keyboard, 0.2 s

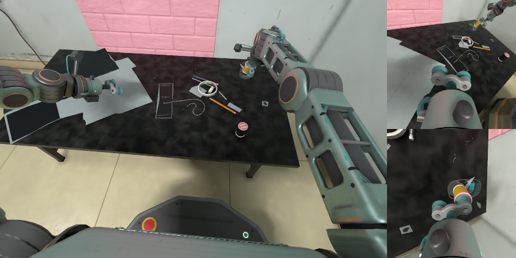R 256 542 681, 1 93 37, 2 -37 93, 0. L -264 445 466, 61 55 56, 68 -2 -73, 40. Camera 617, 0 83 55, 100 0 0

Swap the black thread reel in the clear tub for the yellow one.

R> a1 f5 s1 i1
